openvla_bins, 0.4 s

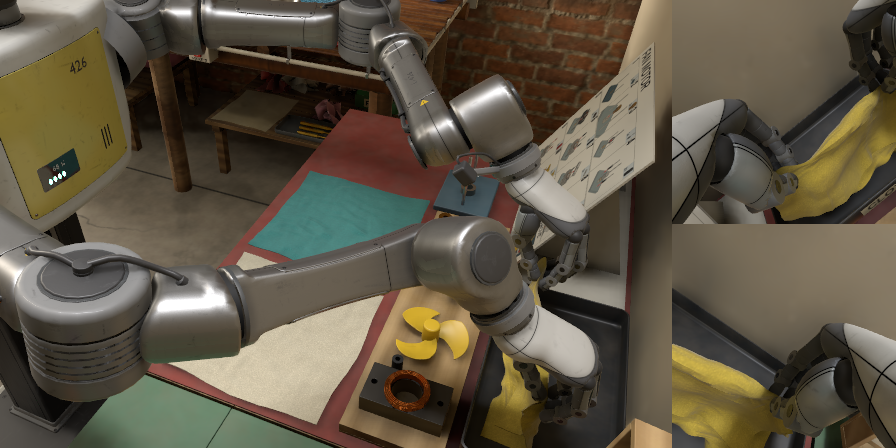R 242 197 692, 5 75 65, 93 20 -30, 0, tips 18 46 132, 25 60 135, 6 61 135, -11 56 131. L 276 68 811, -1 81 58, -86 -30 41, 0, tips 18 -46 132, 25 -61 135, 7 -63 134, -11 -58 131. Base. Camera 677, 1 -78 -63

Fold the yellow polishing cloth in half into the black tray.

128 128 128 128 128 128 0 128 128 128 128 128 128 128 128 128 128 128 128 138 136 132 128 128 128 0 128 128 128 128 128 128 128 128 128 128 128 128 128 128 128
